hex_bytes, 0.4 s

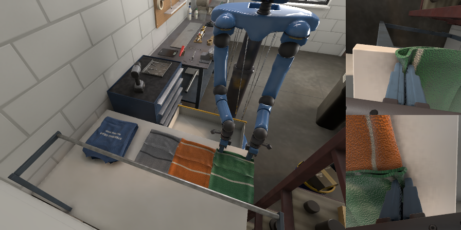R 323 1064 632, -7 98 -20, 35 22 91, 8. L 497 1063 568, -8 98 -20, -36 -22 -91, 6. Base. Camera 1902, -1 74 68, 100 2 0

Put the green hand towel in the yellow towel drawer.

7FF7D27BE800800800EC97FB8267B1800800800F3E800800800
